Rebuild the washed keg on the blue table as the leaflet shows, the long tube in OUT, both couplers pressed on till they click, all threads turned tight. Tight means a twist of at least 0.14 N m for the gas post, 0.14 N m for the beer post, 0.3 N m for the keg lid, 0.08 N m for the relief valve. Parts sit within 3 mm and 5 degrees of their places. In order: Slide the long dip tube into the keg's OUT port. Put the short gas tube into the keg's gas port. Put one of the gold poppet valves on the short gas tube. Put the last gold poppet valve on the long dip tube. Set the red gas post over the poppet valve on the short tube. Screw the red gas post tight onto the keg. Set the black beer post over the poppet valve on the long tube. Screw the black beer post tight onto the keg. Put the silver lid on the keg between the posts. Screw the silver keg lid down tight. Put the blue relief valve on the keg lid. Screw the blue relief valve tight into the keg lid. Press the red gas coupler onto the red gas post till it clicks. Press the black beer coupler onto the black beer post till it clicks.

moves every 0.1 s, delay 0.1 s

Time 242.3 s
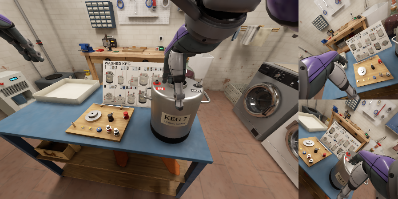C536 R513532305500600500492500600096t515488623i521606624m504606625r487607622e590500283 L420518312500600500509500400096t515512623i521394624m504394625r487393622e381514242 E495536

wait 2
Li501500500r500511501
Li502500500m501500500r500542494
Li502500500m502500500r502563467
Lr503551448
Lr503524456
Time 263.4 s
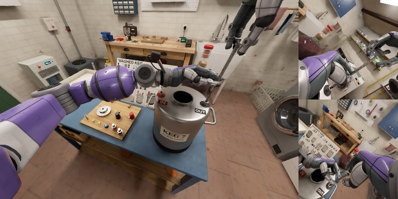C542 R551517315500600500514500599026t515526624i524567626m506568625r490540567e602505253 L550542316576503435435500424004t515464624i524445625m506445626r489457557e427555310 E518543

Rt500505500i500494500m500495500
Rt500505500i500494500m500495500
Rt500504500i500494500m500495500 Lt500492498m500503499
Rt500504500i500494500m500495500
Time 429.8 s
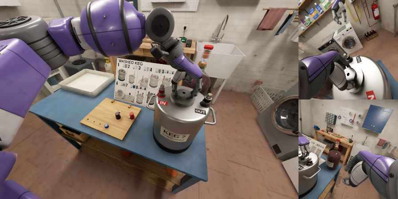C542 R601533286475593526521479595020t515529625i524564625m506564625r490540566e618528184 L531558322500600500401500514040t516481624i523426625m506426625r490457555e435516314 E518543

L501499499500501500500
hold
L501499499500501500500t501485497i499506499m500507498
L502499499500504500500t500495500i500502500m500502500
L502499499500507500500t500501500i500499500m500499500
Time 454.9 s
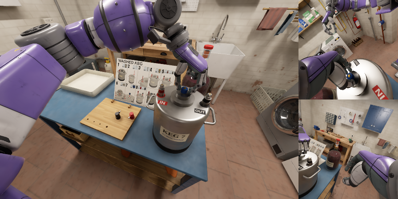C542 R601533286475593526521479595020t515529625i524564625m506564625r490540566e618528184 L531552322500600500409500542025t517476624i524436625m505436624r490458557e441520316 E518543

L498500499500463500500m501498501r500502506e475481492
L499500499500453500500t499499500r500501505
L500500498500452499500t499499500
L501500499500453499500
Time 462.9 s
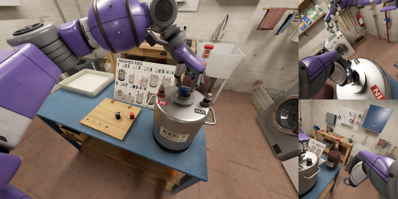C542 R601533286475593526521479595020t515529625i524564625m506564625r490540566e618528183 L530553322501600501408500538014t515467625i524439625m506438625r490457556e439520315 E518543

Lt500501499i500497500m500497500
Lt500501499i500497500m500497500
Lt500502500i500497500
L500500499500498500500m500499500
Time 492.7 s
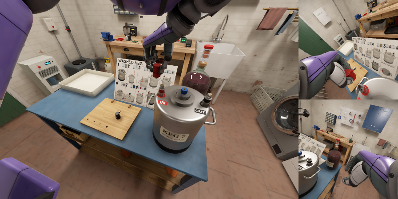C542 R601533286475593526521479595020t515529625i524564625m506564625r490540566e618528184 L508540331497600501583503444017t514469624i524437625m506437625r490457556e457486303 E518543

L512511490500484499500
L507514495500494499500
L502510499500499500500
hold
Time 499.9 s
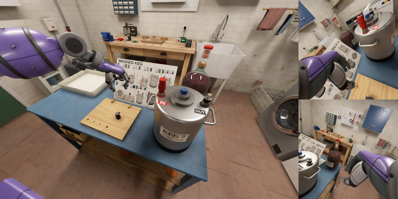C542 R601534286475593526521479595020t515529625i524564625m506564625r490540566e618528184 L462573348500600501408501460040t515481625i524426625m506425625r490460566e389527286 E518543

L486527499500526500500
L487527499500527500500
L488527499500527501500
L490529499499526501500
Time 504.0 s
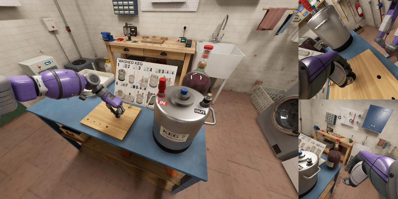C542 R601534286475593526521479595020t515529625i524564625m506564625r490540566e618528184 L451615346500600500403500525017t515468624i524438625m506437625r490460559e399539296 E518543

L500493500
Lr500499498
hold
hold
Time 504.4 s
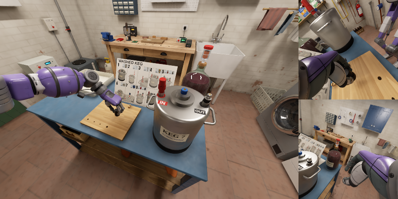C542 R601534286475593526521479595020t515529625i524564625m506564625r490540566e618528184 L451613346500600500403500525017t515468624i524438625m506437625r490458556e398538295 E518543

L500488500
L501474500
L502462500e494485495
L504455501e496483497
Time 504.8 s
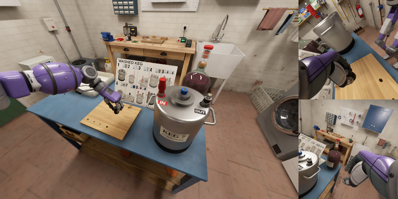C542 R601534286475593526521479595020t515529625i524564625m506564625r490540566e618528184 L451605346500600500403500525017t515468624i524438625m506437625r490458556e397536294 E518543

L509451501
L515451502500499500500
L521452502
L524454503500499500500
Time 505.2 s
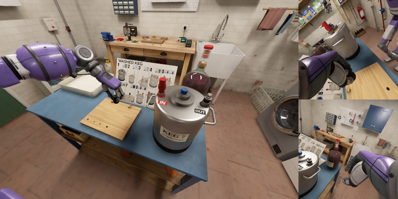C542 R601533286475593526521479595020t515529625i524564625m506564625r490540566e618528184 L456584347500600501403500524017t515468624i524438625m506437625r490458556e396530294 E518543

L526455503e512483510
Re498497498 L527455503499499499500e514481511
L528456502e516480510
L530458500500499500500
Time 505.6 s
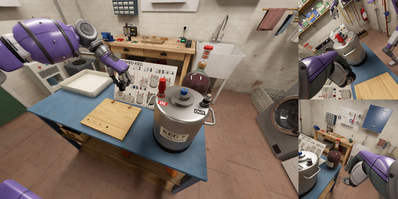C542 R601534286475593526521479595020t515529625i524564625m506564625r490540566e617528183 L468565348501600500403501523017t515468624i524438625m506437625r490458556e401523298 E518543

L534458498501498500500
L537461495
L539467491500499499500
L542473488e522484509
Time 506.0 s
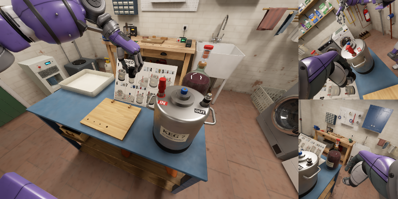C542 R601533286475593526521479595020t515529625i524564625m506564625r490540566e617528184 L485545346501600500402501521017t515468624i524438625m506437625r490458556e411513304 E518543

L545478484500499499500e522482507
L547484481e523484507
L548489478500499500500e524487507
L546494477500498500500e523489506
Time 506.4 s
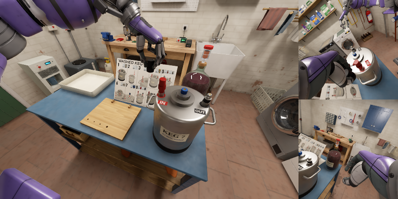C542 R601533286475593526521479595020t515529625i524564625m506564625r490540566e617528184 L503538340501600500402501520017t515468624i524438625m506437625r490458556e419508306 E518543

L545498476e523490505
L547499475500499499500e526490505
L547500475500499499500e529489504
L547500475500499499500t504474490r500499500e531489503
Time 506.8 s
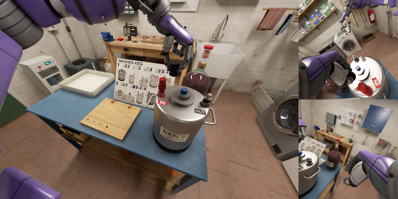C542 R601534286475593526521479595020t515529625i524564625m506564625r490540566e618528184 L523537329501600500402501517017t515468624i524438625m506437625r490458556e430503309 E518543

L546500475500499499500e533490502
L546501475500499499500e534490500
L540506479500499499500e531494500
L532512483500499499500e525498500
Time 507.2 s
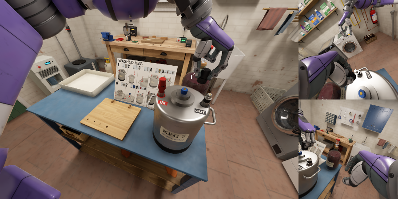C542 R601533286475593526521479595020t515529625i524564625m506564625r490540566e617528184 L543537318502600500401502516017t515468624i524438625m506437625r490457556e445498310 E518543

L519517490
L507517496
L501511499
hold
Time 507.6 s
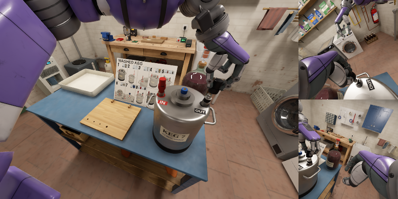C542 R601533286475593526521479595020t515529625i524564625m506564625r490540566e618528184 L550544315502600501401502515017t515468624i524438625m506437625r490457556e452499310 E518543

hold
hold
L500501501501500499500
L499502502503500499500
L499503502
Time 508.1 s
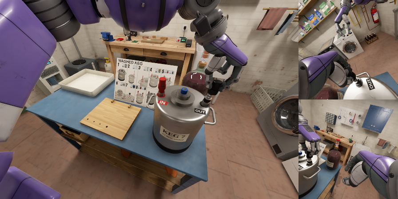C542 R601533286475593526521479595020t515529625i524564625m506564625r490540566e617528184 L550545315503600502401503515017t515468624i524438625m506437625r490457556e452499310 E518543

L500503501
L500504500
L500504500
L500504500
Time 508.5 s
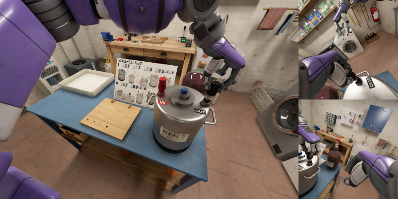C542 R601533286475593526521479595020t515529625i524564625m506564625r490540566e617528184 L550546315503600503401503515017t515468624i524438625m506437625r490457556e452499310 E518543

L500504500
hold
hold
hold
L500502500
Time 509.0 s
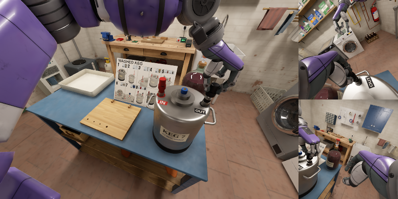C542 R601533286475593526521479595020t515529625i524564625m506564625r490540566e617528184 L550547315503600503401503515017t515468624i524438625m506437625r490457556e452500311 E518543

L500504500t505475490i497514495
L500506500
L500506500
L500506500
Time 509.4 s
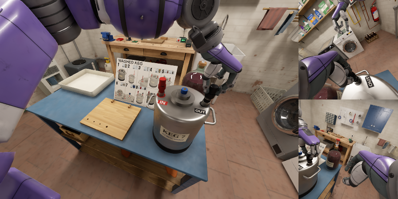C542 R601533286475593526521479595020t515529625i524564625m506564625r490540566e617528184 L550550315503600503401503515017t517469624i523437625m506437625r490457556e452501311 E518543

L500506500
L500507500
L500509500e501500500
L500512500t502474490
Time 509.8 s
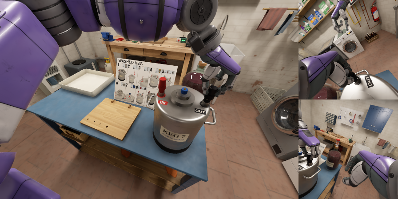C542 R601533286475593527521478595020t515529625i524564625m506564625r490540566e618528184 L550550316504600503401504515017t517469624i523438625m506438624r490457556e452501312 E518543

L500515500
L500517500t501473489i499513495
L500518500
L500519500
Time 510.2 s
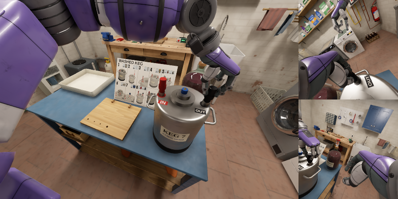C542 R601533286475593527521478595020t515529625i524564625m506564625r490540566e618528184 L551551316505600504401504515017t517469624i524439625m506438624r490457556e452501312 E518543

L500518500
L500513500
L500507500
L500502500
L500498500
L500496500
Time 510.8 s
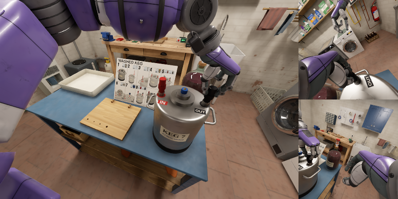C542 R601533286475593526521479595020t515529625i524564625m506564625r490540566e617528184 L550551316503600503401503515017t517469624i524438625m506438624r490457556e451501311 E518543

L500494499
L500494499
hold
L500494499
hold
Lt500480493i498510497m500510496
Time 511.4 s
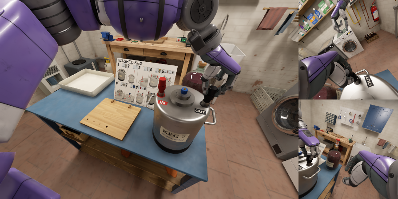C542 R601533286475593526521479595020t515529625i524564625m506564625r490540566e617528183 L550550315503600503401503515017t517469624i524437625m506438625r490457556e451501311 E518543

L500497499t500493498i499503499m500503499
L500499499t500501500i500499500m500499500
Lt500501500i500499500m500498500
L500498500t500501500i500498500m500497500
L500490500t500501500i500498500m500497500e501493497
L499480500t500502500i500497500e500489495
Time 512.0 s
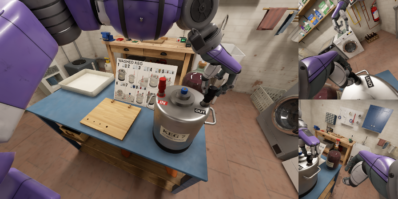C542 R601533286475593526521479595020t515529625i524564625m506564625r490540566e618528184 L550549315504600503401503515022t517472624i524436625m506435625r490457556e451501311 E518543

L494469501500498501500t499508500i500492500m500492500r500501504e496485493
L486463504499495501500t498513500i500487500m500487500r500501505e489485492
L473468508499493500500t498516500i500483500m500483500r500501505e476487492
L462477512500491500500t499512500i500488500m500489500r500501505e465491492
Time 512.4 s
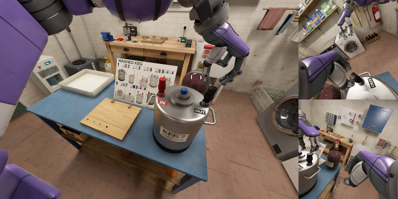C542 R601533286475593526521479595020t515529625i524564625m506564625r490540566e617528184 L547537316503600503401503512037t516479624i524427625m506427625r490458559e449495308 E518543

L455486514499490501500m500494500r500501505e460501494
L453493514499490501500r500501504e459510496
L453495515499490501500
L452494515499490501500e461513493
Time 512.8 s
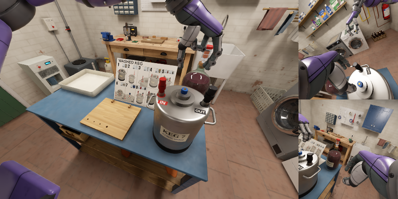C542 R601533286475593526521479595020t515529625i524564625m506564625r490540566e617528183 L529530322502600502400503498060t515490624i524416625m506416625r490459565e433495306 E518543

L453494514500491501500
L452494515500490501500e465515490
L452494514499490501500e469516490
L453495514499491501500e472513488
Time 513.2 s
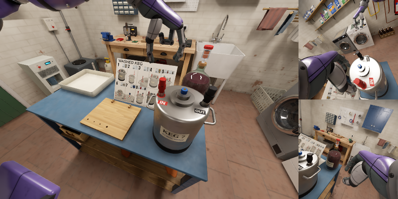C542 R601533286475593526521479595020t515529625i524564625m506564625r490540566e617528183 L505527329502600502402502481061t515491624i524416625m506416625r490459566e413503301 E518543

L453495515499491501500
L454494514499490501500e476515488
L456494514499490501500e480513489
L462495512500492501500
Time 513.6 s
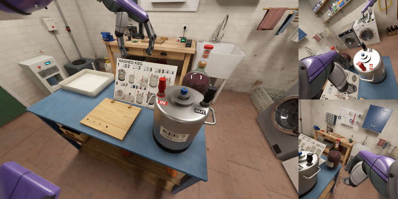C542 R601533286475593527521478595020t515529625i524564625m506564625r490540566e617528184 L487525334501600501405501468061t515491624i524416625m506416625r490459566e404507296 E518543

L471496509500494501500
L480498506500496501500
L490499503
L497499501
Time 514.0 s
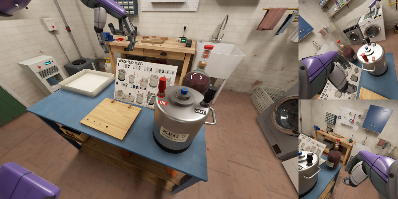C542 R601533286475593526521479595020t515529625i524564625m506564625r490540566e618528184 L474523338500600500409500459061t515491624i524416625m506416625r490459566e398510292 E518543

L500499500500500500500
L501500500
hold
hold
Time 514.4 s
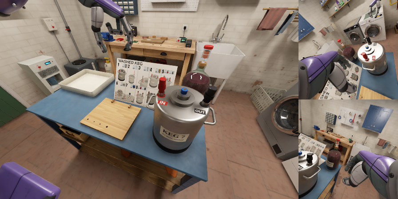C542 R601533286475593526521479595020t515529625i524564625m506564625r490540566e617528184 L473523338500600500409500459061t515491624i524416625m506416625r490459566e398511292 E518543

hold
hold
hold
hold
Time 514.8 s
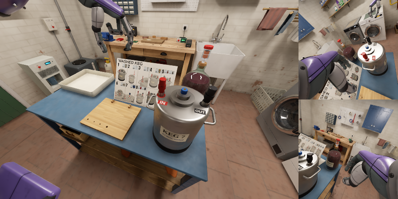C542 R601533286475593526521479595020t515529625i524564625m506564625r490540566e617528184 L473523338500600500409500459061t515491624i524416625m506416625r490459566e398511292 E518543

hold
hold
hold
hold
